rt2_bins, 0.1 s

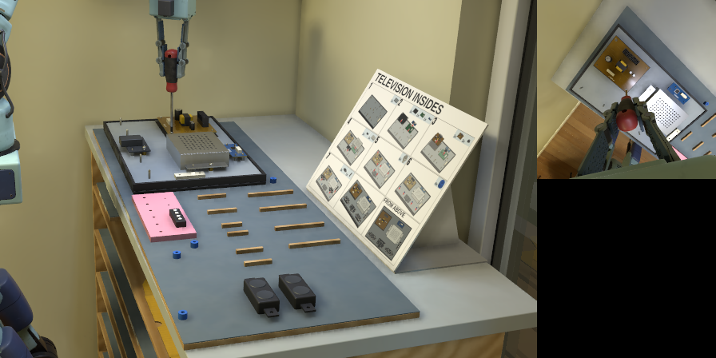R 471 325 209, -1 0 -100, 83 -56 -1, 30. Base. Camera 57 -1533 644, 32 88 -35, 95 -32 4

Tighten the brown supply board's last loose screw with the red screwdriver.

0 128 128 128 128 127 85 225 128 128 128
